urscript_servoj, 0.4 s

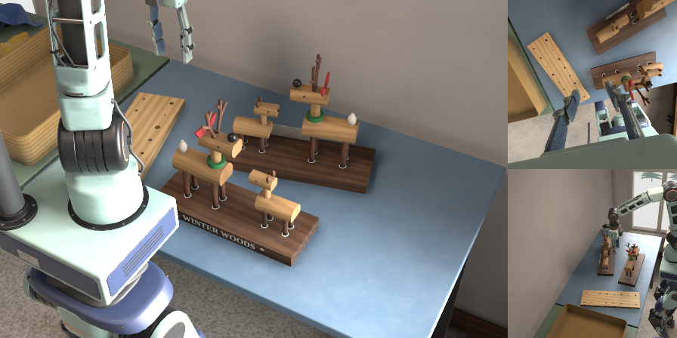R joints -33 8 -17 111 1 63 15, 413 116 373, -2 -3 -100, 2 -100 3, 60. Torso joints 424. Base. Camera -602 -708 1208, 63 38 -68, 51 -86 -2
servoj([-0.5812, 0.1413, -0.2981, 1.9358, 0.0248, 1.0937, 0.2585])
rq_move(144)
set_torso([0.424])
set_base([0.000, 0.000, 0.0000])

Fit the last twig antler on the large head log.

servoj([-0.5819, 0.1732, -0.2895, 1.9344, 0.0423, 1.0593, 0.2594])
